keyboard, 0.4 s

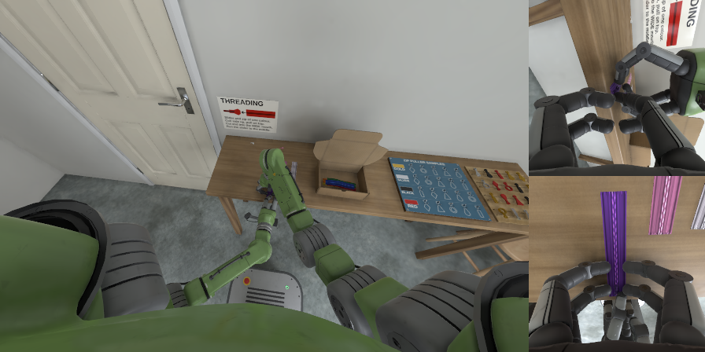R 28 748 404, 0 100 3, 99 0 -15, 14, tips 18 -15 131, 18 15 130, -18 15 131, -18 -16 131. L 28 741 363, 17 25 95, 20 -96 22, 0, tips 0 2 148, 18 -11 108, -18 -11 109, -18 12 109. Base. Camera 749, 0 84 55, 100 0 0

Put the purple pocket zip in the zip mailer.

R> f1 x11 thumb 0 5 0 index 0 -6 0 middle 0 -6 0 ring 0 6 0 L> f1 w1 thumb 0 -2 -1
